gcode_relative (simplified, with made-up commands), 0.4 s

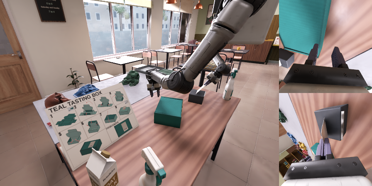R 53 -295 180, 57 -8 -82, -81 11 -57, 0. L 415 17 156, -17 -2 -98, 98 7 -18, 41. Base. Camera 165 884 613, 36 -82 -44, -92 -39 -3

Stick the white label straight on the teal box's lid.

T1 G91 G1 X43.5 Y53.4 Z34.7 A0.1 B-4.7 C2.1 S0.2
